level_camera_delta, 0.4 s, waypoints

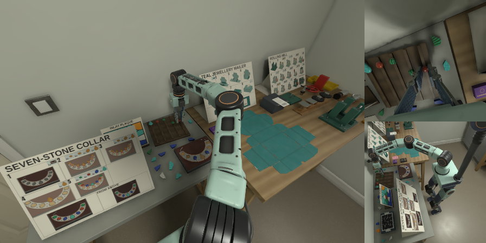R -18 657 727, 0 100 0, 92 0 38, 19. Base. Head -29 43. Camera 1557, 0 68 73, 100 0 0

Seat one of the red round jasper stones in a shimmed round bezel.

R504473472500496500498 B500500500
